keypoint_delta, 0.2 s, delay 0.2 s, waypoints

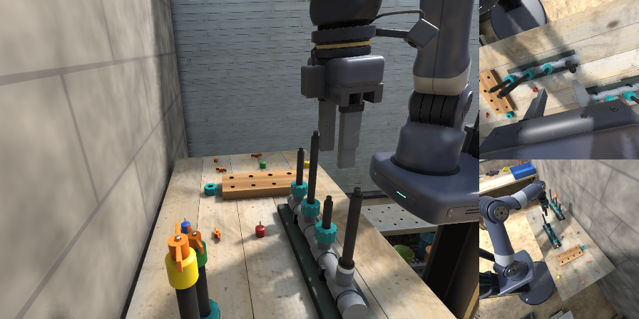R 127 137 344, 5 100 0, 10 0 -100, 52. Base. Camera 401, -1 39 92, 100 4 0

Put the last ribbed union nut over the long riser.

R469509538490499503534499515 B500500500
